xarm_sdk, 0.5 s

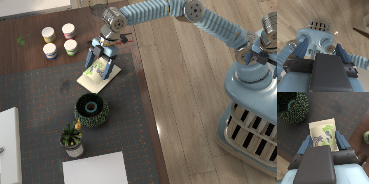R 571 -605 48, 57 -6 -82, -10 -100 0, 79. L 306 -62 175, 0 0 -100, 0 -100 0, 94. Camera 1251 147 1526, -40 -33 -86, -57 82 -5
right.set_servo_cartesian([571.0, -604.7, 48.0, 179.9, -34.8, -5.4])
right.set_gripper_position(716)
left.set_servo_cartesian([306.5, -62.4, 174.6, -179.9, 0.1, 0.0])
left.set_gripper_position(850)

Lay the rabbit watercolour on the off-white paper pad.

right.set_servo_cartesian([571.5, -603.7, 29.7, 180.0, -35.3, -6.0])
right.set_gripper_position(714)
left.set_servo_cartesian([306.4, -62.5, 174.5, -180.0, 0.0, 0.0])
